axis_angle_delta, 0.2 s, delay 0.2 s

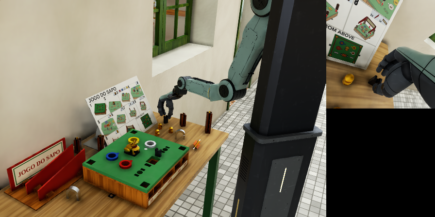R 626 200 56, 0 0 -100, 92 40 0, 34, tips 19 31 149, 31 84 150, 8 84 150, -14 48 79. Base. Camera -943 705 857, 87 -27 -42, -28 -96 4

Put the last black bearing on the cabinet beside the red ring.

position: -0.1 0.0 -2.0; rotation: 0.53 -0.33 0.78 0.3; gripper: 1.9; thumb: 0.0 0.8 0.0; index: 0.0 -0.8 0.0; middle: 0.0 -0.8 0.0; ring: 0.0 0.0 0.0
base: 0.0 0.0 0.0
